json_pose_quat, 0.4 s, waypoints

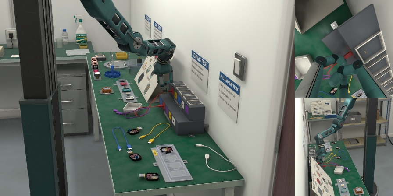R 415 406 116, 21 -5 -98, 59 -79 17, 7, tips 0 -8 147, -18 -11 99, -5 3 147. Base. Camera 295 -1477 775, 1 94 -35, 100 -1 1
{"arm": {"position": [0.415, 0.406, 0.116], "rotation": [0.057, 0.941, 0.321, 0.092], "gripper": 0.007, "thumb": [0.000, -0.008, 0.147], "index": [-0.018, -0.011, 0.099], "middle": [-0.005, 0.003, 0.147]}, "base": [0.000, 0.000, 0.000]}

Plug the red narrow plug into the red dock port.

{"arm": {"position": [0.415, 0.406, 0.117], "rotation": [0.057, 0.941, 0.319, 0.095], "gripper": 0.005, "thumb": [0.000, 0.003, 0.140], "index": [-0.019, -0.011, 0.099], "middle": [0.008, -0.005, 0.136]}}
